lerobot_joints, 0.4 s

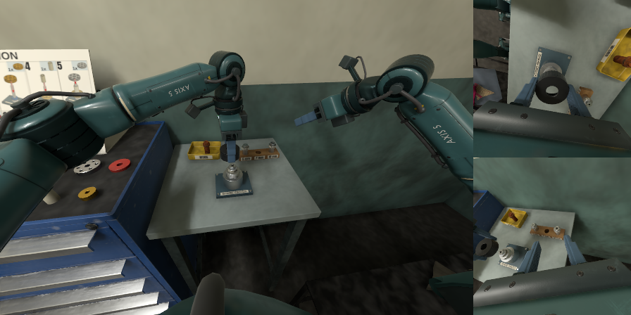R joints 59 61 -29 115 -107 79 18, 521 -269 209, 70 32 -63, 41 -91 0, 46. L joints 100 3 -81 69 -85 101 160, 490 -41 139, 2 -1 -100, 100 4 2, 56. Torso joints 302. Base. Head -7 37. Camera 116 -12 395, 80 -10 -60, -13 -99 0
{"right_j1.pos": 59.5, "right_j2.pos": 61.3, "right_j3.pos": -28.7, "right_j4.pos": 115.4, "right_j5.pos": -106.6, "right_j6.pos": 78.6, "right_j7.pos": 18.5, "right_grip.pos": 42, "left_j1.pos": 99.5, "left_j2.pos": 2.7, "left_j3.pos": -81.0, "left_j4.pos": 68.9, "left_j5.pos": -85.1, "left_j6.pos": 101.3, "left_j7.pos": 159.8, "left_grip.pos": 51, "t1.pos": 302.4, "forward.pos": 0.0, "left.pos": 0.0, "turn_left.pos": 0.0, "pan.pos": -7.5, "tilt.pos": 36.6}

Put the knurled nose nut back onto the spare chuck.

{"right_j1.pos": 59.4, "right_j2.pos": 61.7, "right_j3.pos": -28.3, "right_j4.pos": 114.8, "right_j5.pos": -106.0, "right_j6.pos": 78.4, "right_j7.pos": 17.6, "right_grip.pos": 42, "left_j1.pos": 95.8, "left_j2.pos": 2.0, "left_j3.pos": -83.2, "left_j4.pos": 69.0, "left_j5.pos": -86.7, "left_j6.pos": 98.3, "left_j7.pos": 161.0, "left_grip.pos": 42, "t1.pos": 302.5, "forward.pos": -0.1, "left.pos": 0.2, "turn_left.pos": 0.0, "pan.pos": -7.5, "tilt.pos": 36.6}
